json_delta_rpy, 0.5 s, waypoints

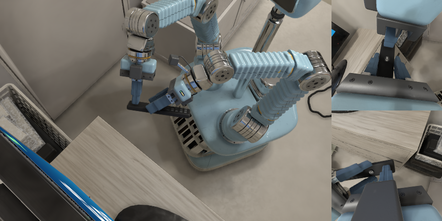R 478 95 893, 32 56 -76, 87 -50 0, 0. L 436 126 885, 87 -2 -49, -38 -66 -65, 43. Camera 550 504 1710, -16 -38 -91, -94 35 1

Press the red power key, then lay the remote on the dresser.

{"right": {"position": {"x": -10.5, "y": -32.4, "z": 25.6}}, "left": {"position": {"x": 22.9, "y": 7.4, "z": 9.5}, "rotation": {"roll": -4.7, "pitch": 1.3, "yaw": 2.1}, "grip": 0.35}}
